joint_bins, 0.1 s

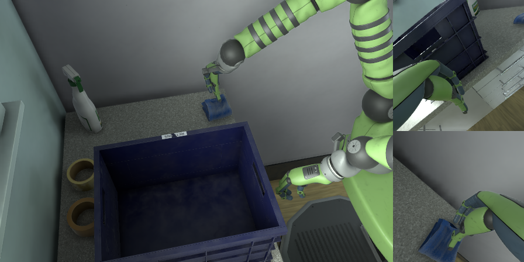R joints -4 15 -17 109 -56 53 100, 553 -463 989, -2 12 -99, 20 -97 -12, 40, tips 15 13 147, 23 68 144, 6 68 144. L joints -59 16 -14 134 -72 31 93, 419 -20 994, 0 0 -100, -98 18 0, 21, tips 15 -23 147, 23 -59 144, 6 -59 143. Torso joints 431. Camera 765 387 1885, -10 -61 -79, -98 19 -3

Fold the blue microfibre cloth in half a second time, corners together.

125 131 126 132 118 128 142 71 128 128 128 128 127 128 128 127 128 128 128 128 128 128 128 128 46 128 128 128 128 128 128 128 128 128 128
